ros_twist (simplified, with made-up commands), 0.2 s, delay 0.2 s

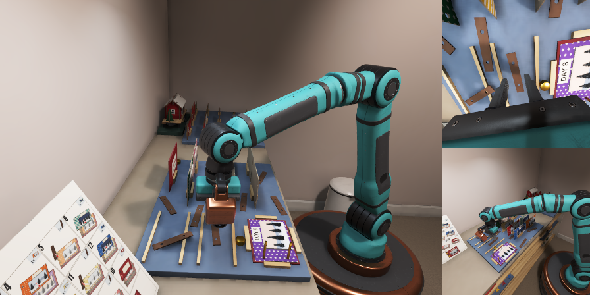R 349 -677 61, 0 0 -100, 0 100 0, 34. Base. Camera 970 -741 532, -92 10 -38, 9 99 5

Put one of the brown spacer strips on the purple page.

twist: {linear: {x: -0.001, y: 0.001, z: -0.061}, angular: {x: 0.00, y: 0.00, z: 0.00}}
gripper: {position: 0.034}
cmd_vel: {linear: {x: 0.000, y: 0.000}, angular: {z: 0.00}}
